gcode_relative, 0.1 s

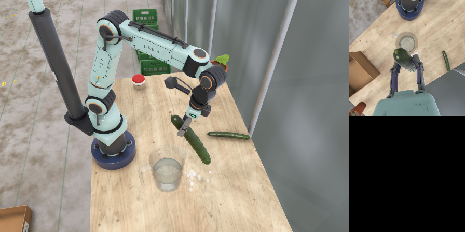R 36 -295 328, -9 31 -95, 93 37 4, 31. Camera -386 -562 920, 55 39 -74, 58 -82 0

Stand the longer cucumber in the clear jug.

G91 G1 X-2.8 Y20.5 Z0.2 A0.5 B0.8 C-3.1 S24.3
